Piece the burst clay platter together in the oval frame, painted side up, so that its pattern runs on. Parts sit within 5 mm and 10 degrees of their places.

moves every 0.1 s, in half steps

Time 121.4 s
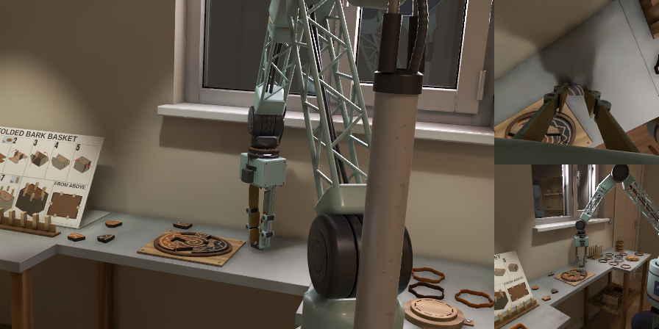C512 R513636655500600500555500417043e527458584

R460456491
R424464482
R395480476500502500500
R378500473
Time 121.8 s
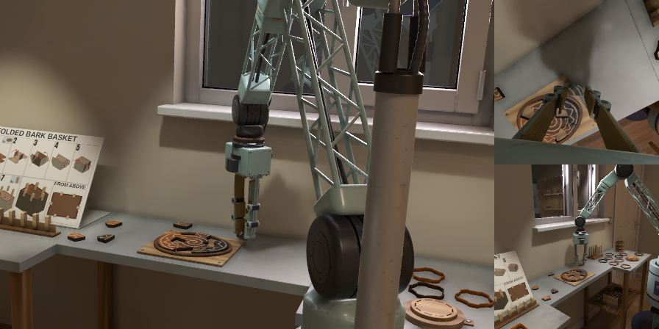C512 R499629652501600501555500416043e520455578

R379510473
R406516477
R439516485
R472508494
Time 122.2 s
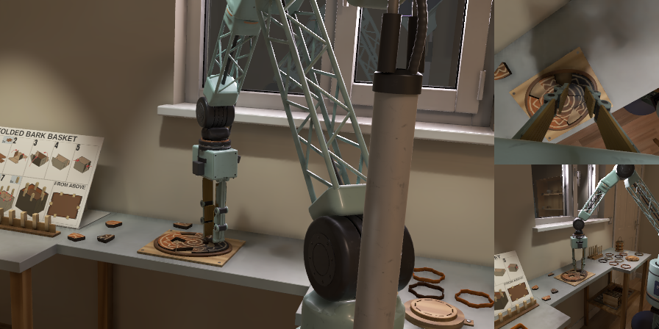C512 R480631647502600501554499416043e508457576

R490504498
hold
hold
R501504502
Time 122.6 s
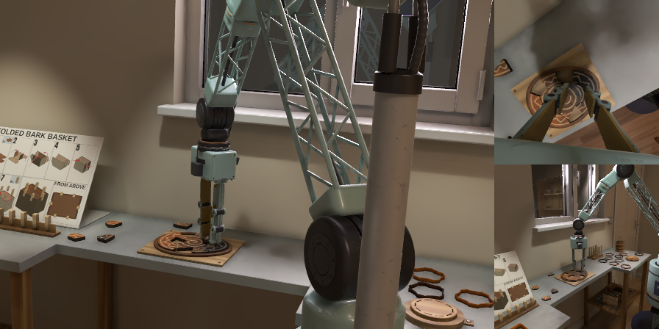C512 R478632647500600500554500416043e508457577

R501508502
R501510502
R500508500
R500508500
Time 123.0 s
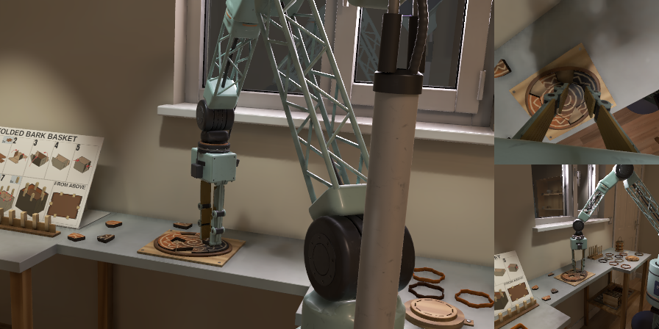C512 R478634647500600500554500416043e508458578

hold
R500504500
R500502500500500500510
R500502500500500500507
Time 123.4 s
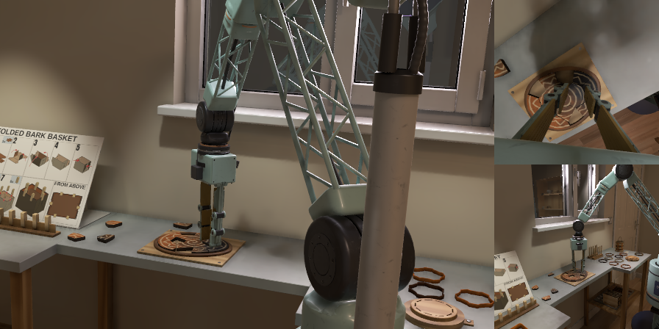C512 R478635647500600500554500416043e508459578

hold
hold
hold
R500492500
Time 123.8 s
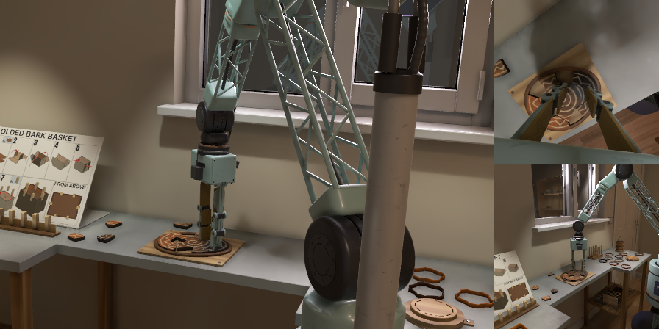C512 R478635647500600500554500416051e508459578

R498482501500500500512
R493468512501498497500
R485462532504496496500
R469468560507490492500
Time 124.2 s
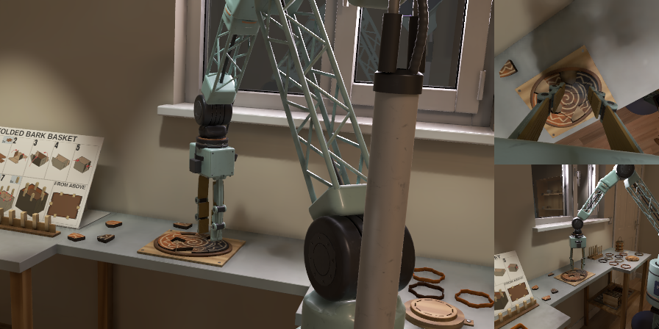C512 R477629650501600502555501417062e508457576

R458478583509486491500
R449492599512486488500
R448500603513486487500
R446508603513484487500
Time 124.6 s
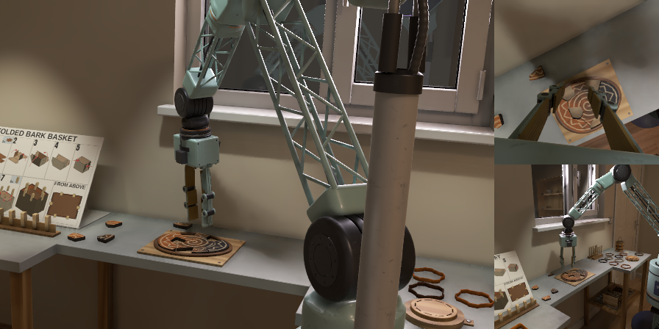C512 R467626668509599508563500423062e500464582

R447514604513484487500
R448522602516484488500
R451528595516486488500
R463528574513488491500
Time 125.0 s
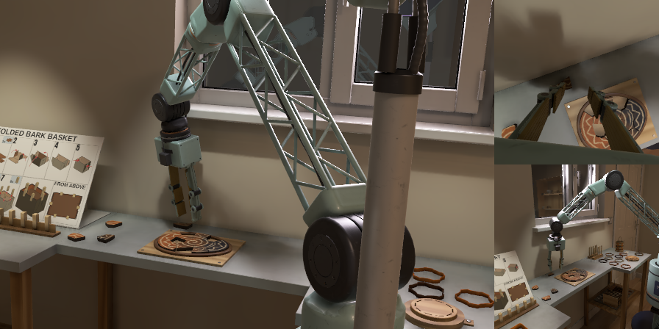C512 R458629686516598514570499429062e489478592

R475524548511492495500
R490512525
R495506509
hold
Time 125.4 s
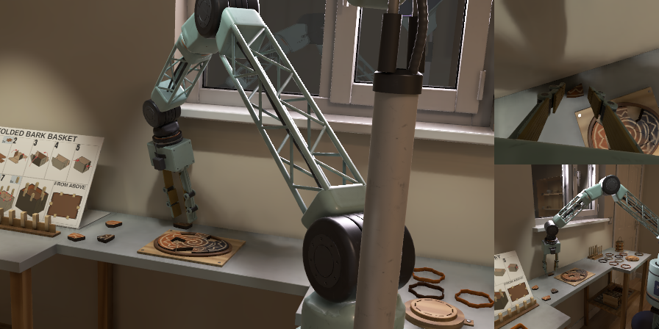C512 R454633695519596519573499432062e485484595

hold
hold
R503510501
R503520501
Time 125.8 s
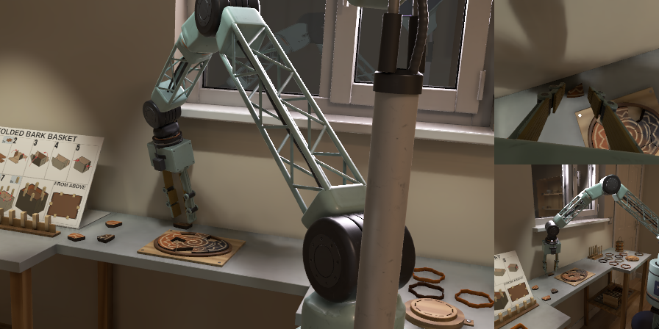C512 R454633695518596520574500432062e485483595

R503524501
R500518500
R500510500
R500506500500500500483
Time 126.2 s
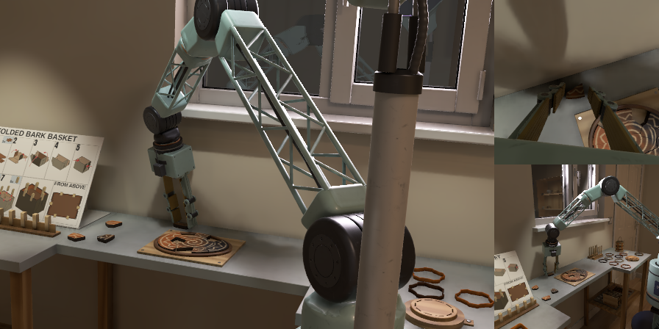C512 R454637695518596520574500432062e485485596

hold
hold
hold
hold
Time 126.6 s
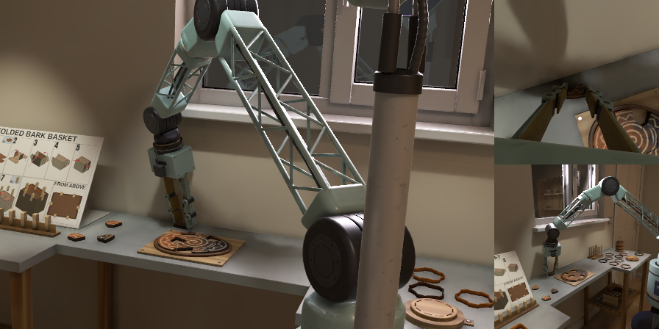C512 R454637695518596520574500432049e485485596

hold
R500498500
R500490500
R500478496
R502464481500498500500
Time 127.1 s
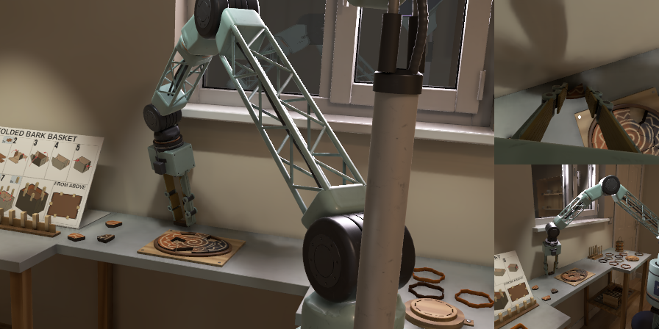C512 R454635695518596520574500432049e485484595

R505456460500494500500
R509460424499488498500
R512472394499484498500
R514484375497482499500
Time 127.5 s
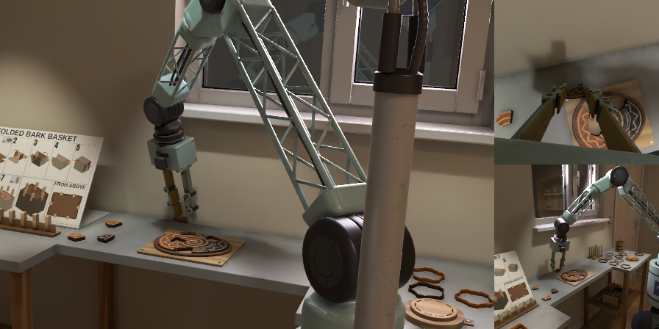C512 R456628678516596524580502440049e488471584

R518492369496482500500
R518498369495482498500
R516506369495482498500
R516512374494484496500
